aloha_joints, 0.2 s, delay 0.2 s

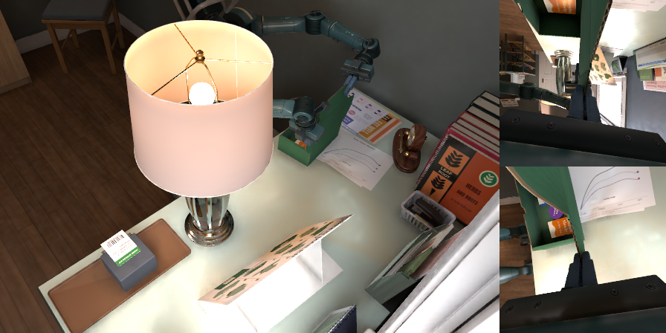R joints 98 8 -77 32 -78 95 -64, 628 -72 172, -1 37 -93, 100 3 0, 2. L joints 102 40 -97 55 -19 72 93, 613 160 253, 12 -91 -39, 98 4 19, 2. Torso joints 224. Base. Camera 1081 -971 1136, -41 52 -75, 75 66 5
[1.784, 0.690, -1.694, 0.963, -0.335, 1.253, 1.624, 0.02, 1.708, 0.133, -1.345, 0.554, -1.353, 1.658, -1.117, 0.02, 0.224, 0.000, 0.000, 0.000]

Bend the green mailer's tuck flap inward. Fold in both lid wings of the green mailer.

[1.688, 0.905, -1.576, 1.351, -0.438, 0.880, 1.204, 0.00, 1.708, 0.130, -1.345, 0.551, -1.352, 1.660, -1.118, 0.00, 0.224, 0.000, 0.000, 0.000]
